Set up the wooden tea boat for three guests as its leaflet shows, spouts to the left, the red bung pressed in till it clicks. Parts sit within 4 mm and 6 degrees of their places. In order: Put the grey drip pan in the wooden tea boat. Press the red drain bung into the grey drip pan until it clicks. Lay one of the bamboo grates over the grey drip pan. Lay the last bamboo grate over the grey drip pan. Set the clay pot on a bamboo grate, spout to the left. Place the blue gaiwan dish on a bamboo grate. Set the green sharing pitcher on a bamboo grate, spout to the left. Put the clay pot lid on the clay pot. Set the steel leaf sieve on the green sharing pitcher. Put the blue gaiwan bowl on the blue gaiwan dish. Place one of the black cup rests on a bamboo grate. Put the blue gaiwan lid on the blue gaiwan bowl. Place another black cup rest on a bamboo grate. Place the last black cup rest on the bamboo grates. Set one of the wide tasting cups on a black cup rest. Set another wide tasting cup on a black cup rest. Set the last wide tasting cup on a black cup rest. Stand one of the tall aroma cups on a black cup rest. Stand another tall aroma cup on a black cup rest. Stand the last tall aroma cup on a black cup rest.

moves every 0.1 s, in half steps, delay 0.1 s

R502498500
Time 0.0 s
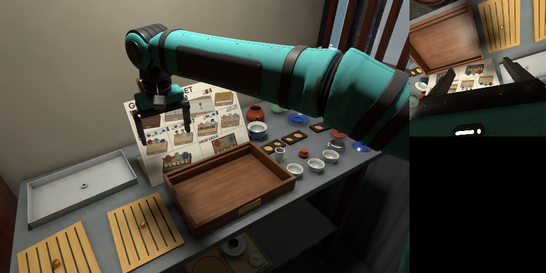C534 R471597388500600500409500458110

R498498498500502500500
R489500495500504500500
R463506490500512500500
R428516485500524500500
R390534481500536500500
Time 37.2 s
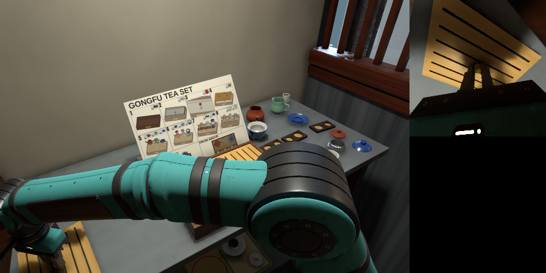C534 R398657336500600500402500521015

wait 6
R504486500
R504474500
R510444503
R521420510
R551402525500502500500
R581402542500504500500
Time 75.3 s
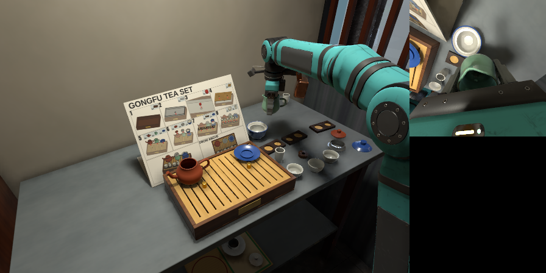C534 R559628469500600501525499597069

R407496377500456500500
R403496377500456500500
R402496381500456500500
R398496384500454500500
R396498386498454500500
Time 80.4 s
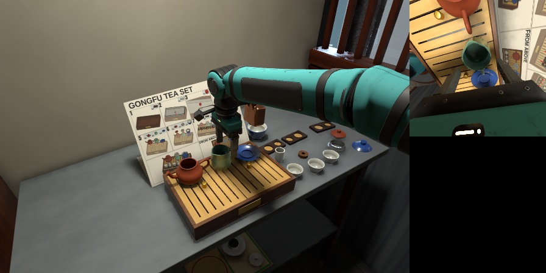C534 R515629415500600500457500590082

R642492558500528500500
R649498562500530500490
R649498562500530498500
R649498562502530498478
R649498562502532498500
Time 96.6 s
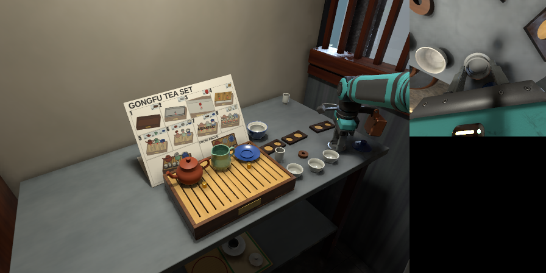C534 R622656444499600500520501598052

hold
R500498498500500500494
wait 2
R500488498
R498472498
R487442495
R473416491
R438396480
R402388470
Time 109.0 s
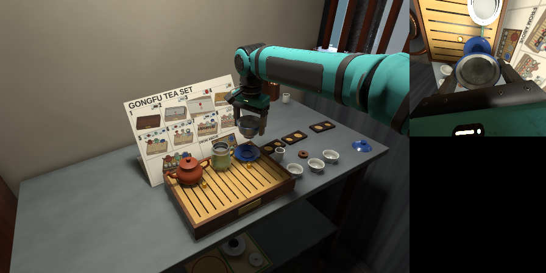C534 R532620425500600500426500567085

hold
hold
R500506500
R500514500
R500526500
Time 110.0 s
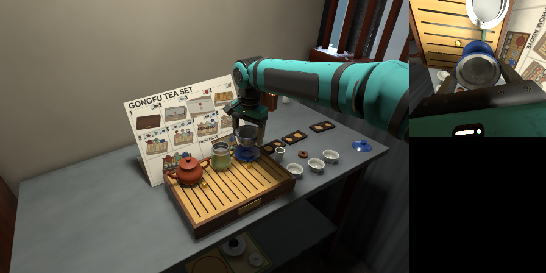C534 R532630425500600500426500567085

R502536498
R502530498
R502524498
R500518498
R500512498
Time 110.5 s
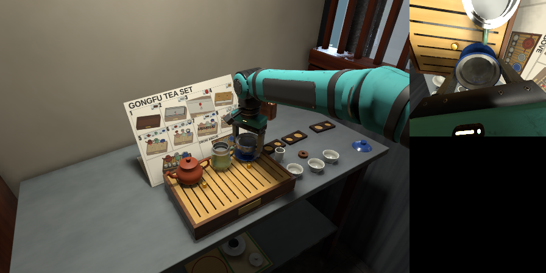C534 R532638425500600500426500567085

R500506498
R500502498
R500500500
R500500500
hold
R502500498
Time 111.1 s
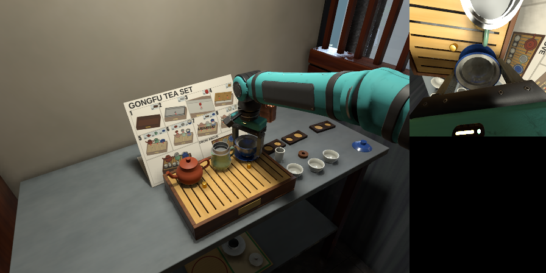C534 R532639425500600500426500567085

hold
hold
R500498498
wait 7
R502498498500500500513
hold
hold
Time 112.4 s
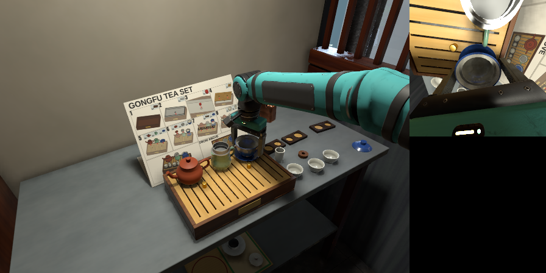C534 R532639425500600500426500567098

hold
R500496498
R500488498
R502474500
R504446502500502500500
R511428507500504500500
R531434525500510500500
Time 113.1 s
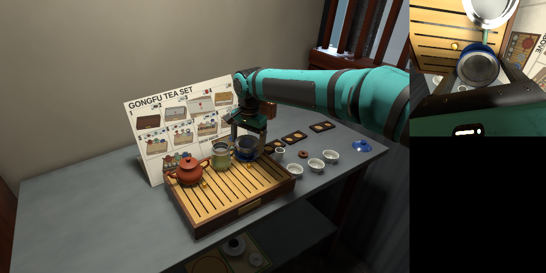C534 R532635425500600500426500567098

R557458547500516500489
R588494572500522500500
R605522588500524500486
R612552591500526500500
R603574584502524500489
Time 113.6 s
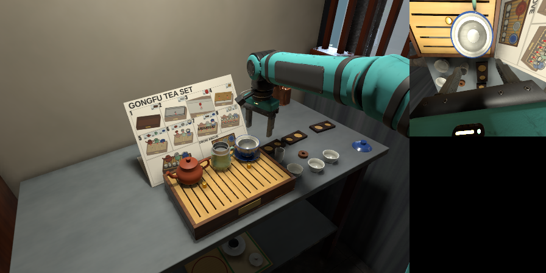C534 R545628436499600500435500576076

R576590561502520498500
R548594537502514498500
R522582516
R509566505
R502540498
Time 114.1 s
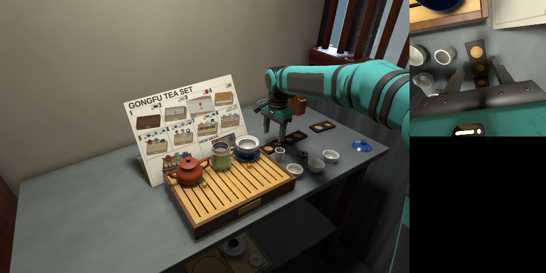C534 R561647450499600499446500584065

R500522498
hold
hold
hold
R500500498
R500510498500502500500
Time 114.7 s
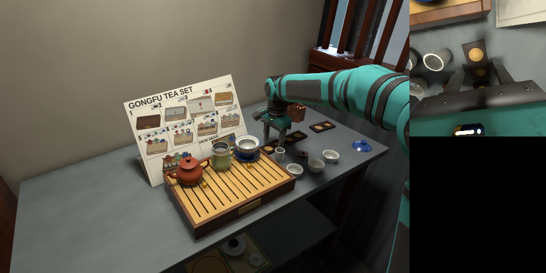C534 R561653450500600500446500584065

R500522498
R500528500
R500526500
R500518498
hold
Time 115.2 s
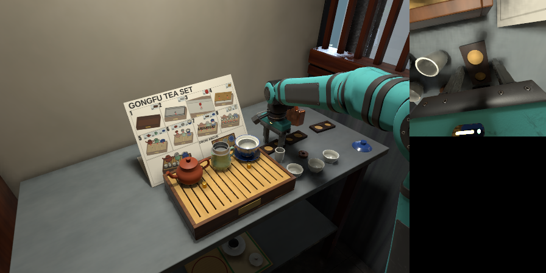C534 R561658450500600500447500585065

hold
R500498498
R500498498500500500478
hold
hold
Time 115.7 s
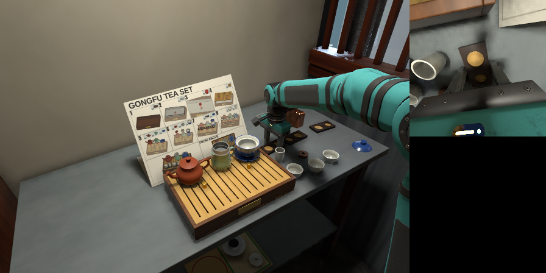C534 R561659450500600500447500585049

hold
hold
R500498498500500500493
R500498498500500500504
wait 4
R500488498
R500474498
R500446498
R500422498
R500402498
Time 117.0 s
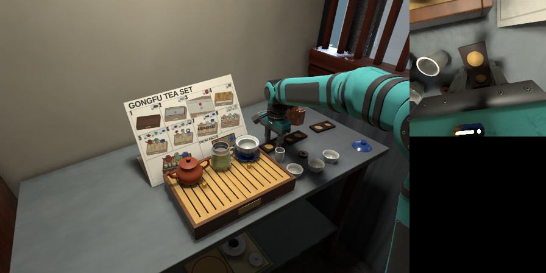C534 R561657450500600500447500585049

R498394496
R488390483
R473392467
R447396437500502500500
R427404411
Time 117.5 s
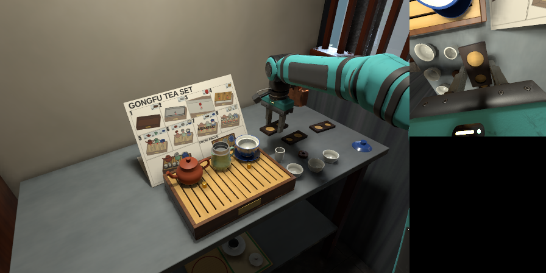C534 R559633447500600500447500585049

R411428390500504500500
R404456383
R402482379498504502500
R402494379
R402498379498504502500
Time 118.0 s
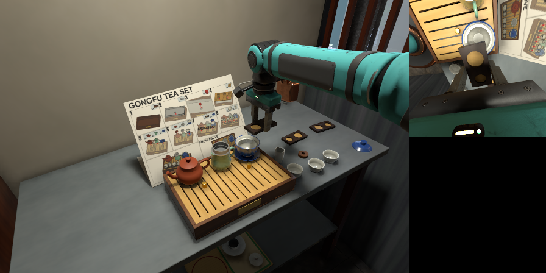C534 R540619425500600500449500586049

R400498379
R400504379498504500500
R399512377
R400530379498504502500
R402550379
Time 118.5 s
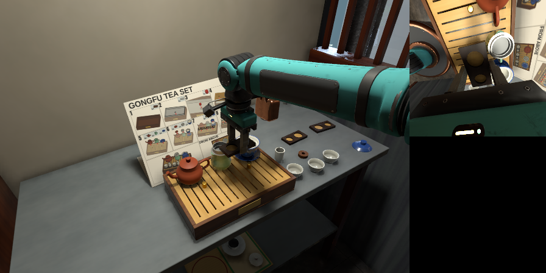C534 R520619401501600500451500587049

R406572387
R415582396500502502500
R438580422
R461568448
R481546474
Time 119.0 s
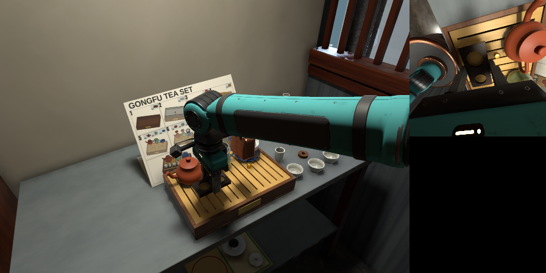C534 R498634375500600501453500588049

R493526489
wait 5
R502498500
hold
R504500500
hold
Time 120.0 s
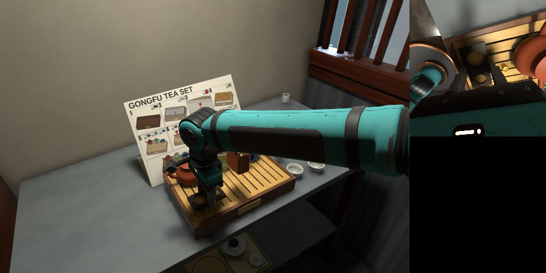C534 R495640372500600500453500588049

R502498500
hold
hold
R502506500498502500500
R502514500
R500522500
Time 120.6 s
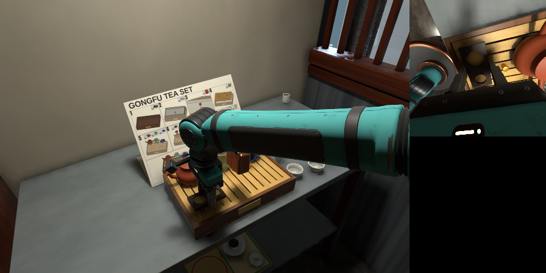C534 R496641372500600500453500588049

R500524498
R502520498
R502514500
R502506500
hold
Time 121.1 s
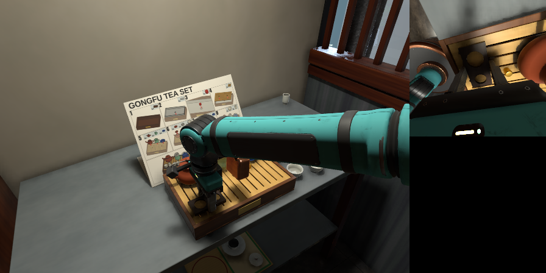C534 R495646372500600499454500589049

hold
R502500498500500500511
hold
hold
hold
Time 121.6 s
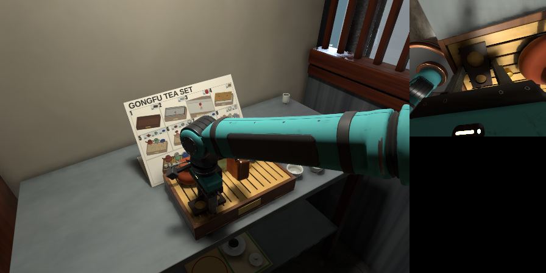C534 R495646372500600500454500589060

R502492500
R502482500
R506464501
R517446504500502500500
R540446516500504500500
R572462533500508500500
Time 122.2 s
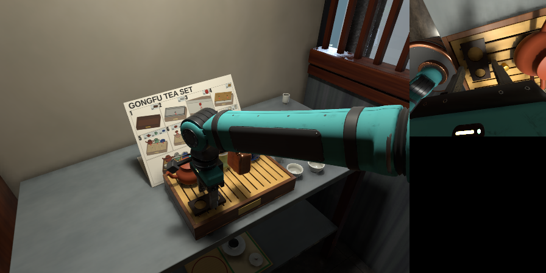C534 R497640373500600499454500589060

R601482548500514500500
R624492558500520500500
R635496565500524500500
R641498566502528500500
R643500566502530498500
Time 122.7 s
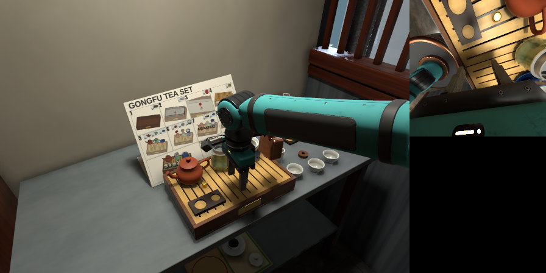C534 R521636384499600499466501594060

R643500566502532498500
R641498566502532498492
R641500566502532498500
R641498566502530498494
R643500566502530496500
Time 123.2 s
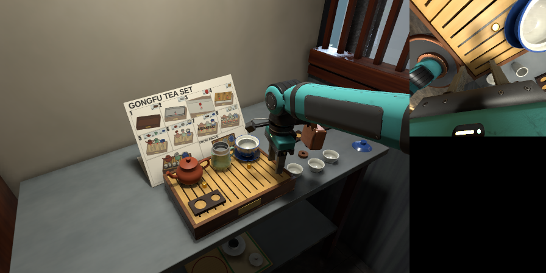C534 R552637399498600499490500599046

R643498568500530496493
R641498568500532498500
R641500568502532498500
R641500566502532498500
R641498566502532496500
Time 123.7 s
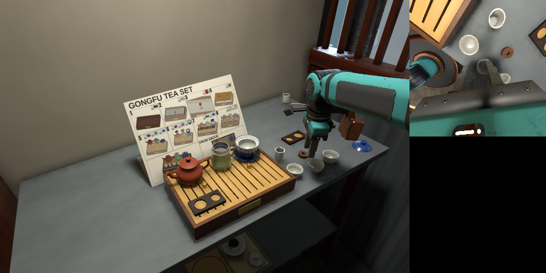C534 R584637414498600499514501599039

R641500566500532496500
R643500566502530498500
R643500566502530498500
R641500566502530498500
R641500568500530498500
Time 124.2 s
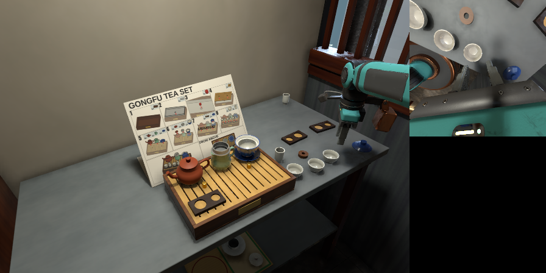C534 R615637429499600500537501593039

R635510565500526498500
R629526562500520498500
R605542550502514496500
R574554535502510498500
R542550518
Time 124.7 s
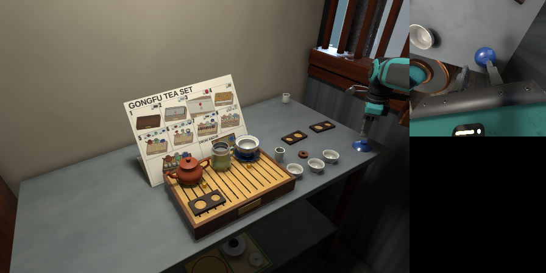C534 R643642443499600500552501586039

R519538506500502498500
R506520501
hold
hold
R498498498
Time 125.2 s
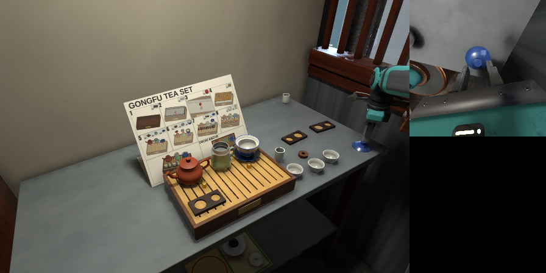C534 R647649444500600500553500585039

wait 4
R498496496
hold
hold
hold
R498506500
R500516500
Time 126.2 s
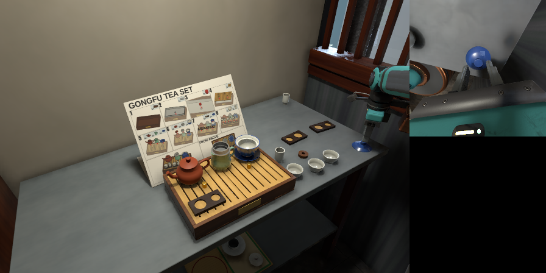C534 R647649444500600500553500585039

R500526500
R500528498
R498522498
R498516498
hold
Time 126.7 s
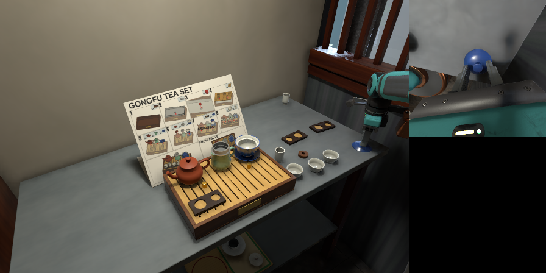C534 R647655445500600500553500585039

R500502498
hold
R500498498502500500475
hold
hold
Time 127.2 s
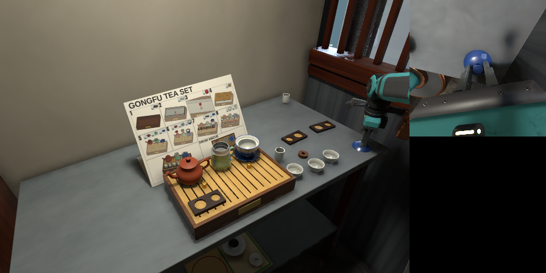C534 R647656445500600500553500585021

R500496498500500500500
hold
R500496498500500500493
R500496498500500500504
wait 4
R498488498
R496474496
R487444495
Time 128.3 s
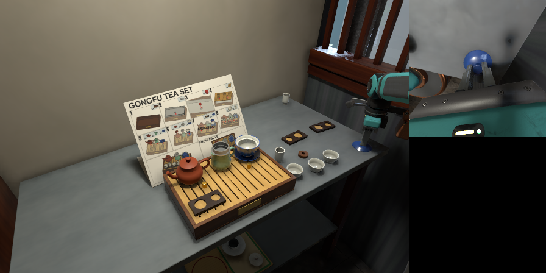C534 R647655445500600500553500585020

R473416493
R439396488
R404388481
R371388475
R352392471
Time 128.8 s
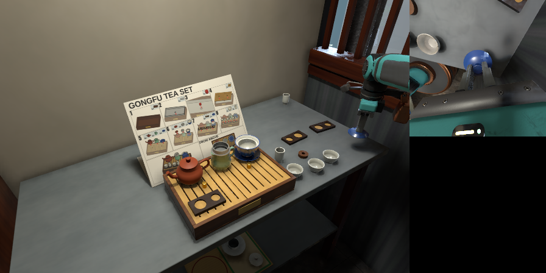C534 R635635443500600500553500585020

R344412469
R340438470
R340466470
R340486470
R340496470
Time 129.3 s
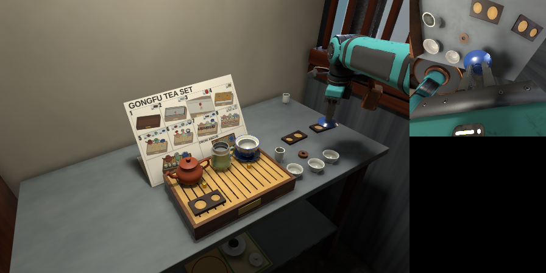C534 R600620437501600500553499585020

R340498470
R340498470
R340498470
R340500470
R340500470
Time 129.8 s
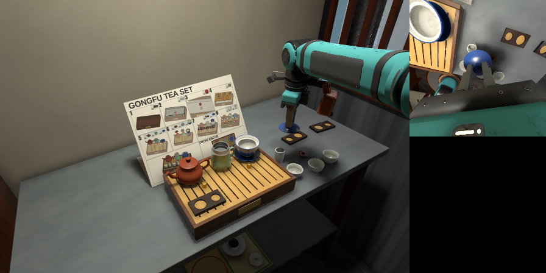C534 R564620430501600500553499585020

R348500471
R361500474
R394506480
R428514485
R463520492
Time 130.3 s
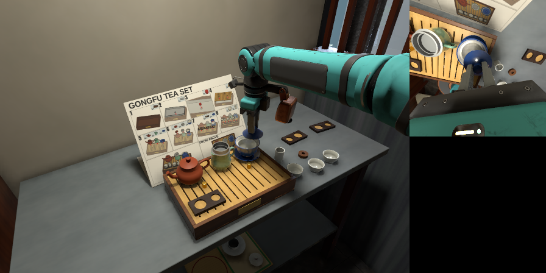C534 R534621425501600500553499585020

R485520495
R498514498
hold
hold
hold
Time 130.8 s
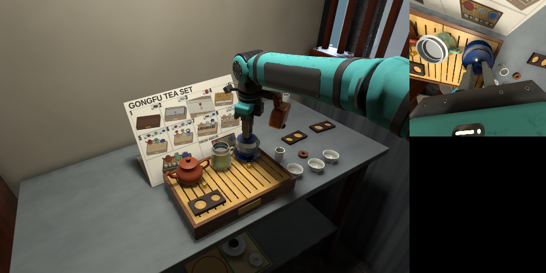C534 R531624425500600500553500585020

hold
hold
hold
R502498500
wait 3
R502506498
R502514498
R502522498
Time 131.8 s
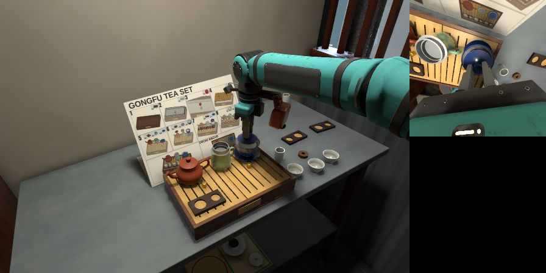C534 R531625425500600500553500585020

R500524498
R500522498
R500514498
R502506498
hold
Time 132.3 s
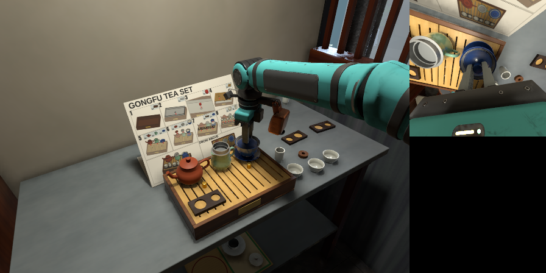C534 R531630425500600500553500585020

hold
R500498500
hold
hold
hold
R500498498500500502513
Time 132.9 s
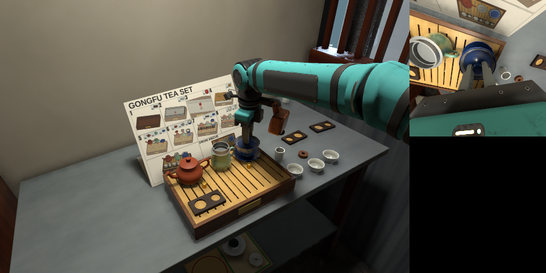C534 R531630425500600500553500585020

hold
R502498498
hold
R502496498
R500486498
R502472500
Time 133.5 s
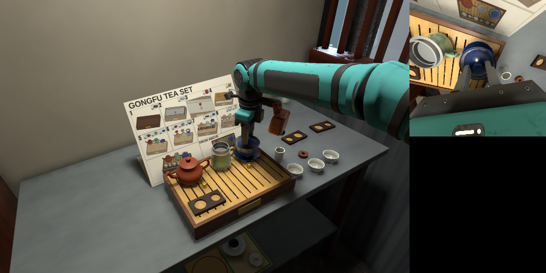C534 R532630425499600500553501585033

R513452505500498498500
R530442515500492498504
R562454536500482498500
R592474557500472500510
R620492574500464500500
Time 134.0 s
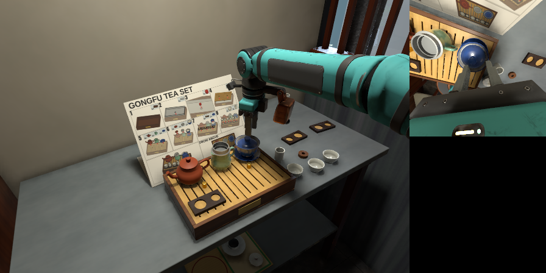C534 R534622427500600500550500586037

R633498581502460500511
R639504585502458500500
R641512586502458500507
R641532586500456498500
R641552586502456498500
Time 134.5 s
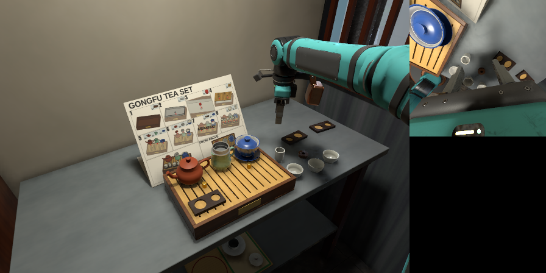C534 R565621445499600500520501598065

R641576586502456498500
R641594586502458498500
R641602586502458498500
R637602585502458498500
R628586578502460500500
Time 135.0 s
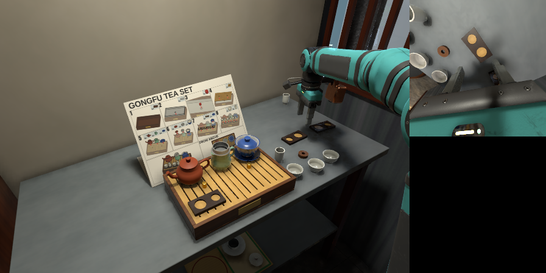C534 R596638465499600499487501599065

R613568567502466498500
R581540548502476498500
R547520527502486498500
R519506512
R506500503
